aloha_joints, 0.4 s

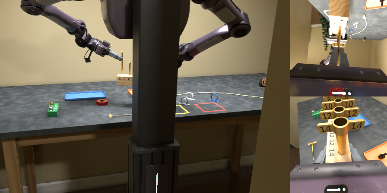R joints 29 59 -72 100 -18 12 -142, 435 -94 141, 29 80 -53, 94 -34 -1, 50. L joints 76 36 -104 79 -32 50 38, 477 0 258, -31 -85 -44, 94 -34 -1, 5. Torso joints 947. Base. Camera -1028 300 543, 91 -27 -31, -27 -96 2
[1.327, 0.624, -1.819, 1.379, -0.557, 0.874, 0.666, 0.04, 0.509, 1.024, -1.257, 1.738, -0.306, 0.214, -2.482, 0.45, 0.947, 0.000, 0.000, 0.000]

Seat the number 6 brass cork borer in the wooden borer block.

[1.300, 0.596, -1.811, 1.375, -0.544, 0.842, 0.673, 0.00, 0.507, 1.026, -1.256, 1.739, -0.302, 0.219, -2.482, 0.36, 0.948, 0.000, 0.000, 0.000]
